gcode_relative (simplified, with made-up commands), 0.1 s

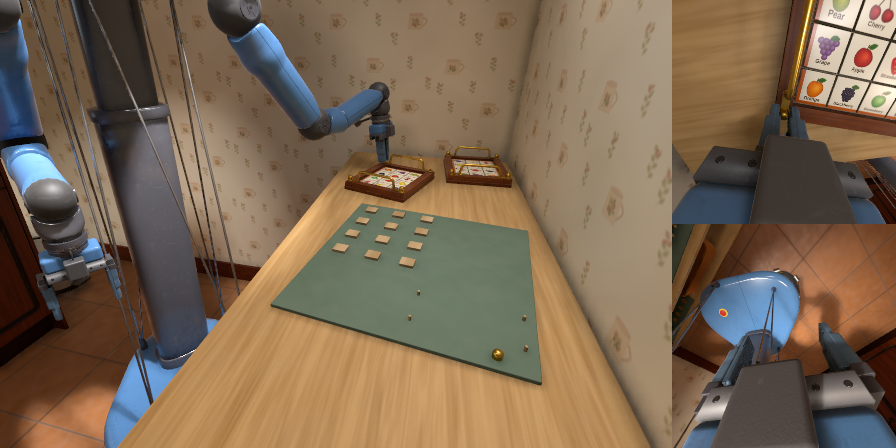R 159 -210 755, 0 0 -100, 0 -100 0, 94. L 32 766 848, 15 4 -99, 29 -96 0, 15. Base. Camera 945 -206 1233, -69 57 -44, 63 77 0

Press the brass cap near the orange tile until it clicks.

T2 G91 G1 X0.0 Y0.1 Z0.9 A0.0 B0.0 C0.0 S0.0
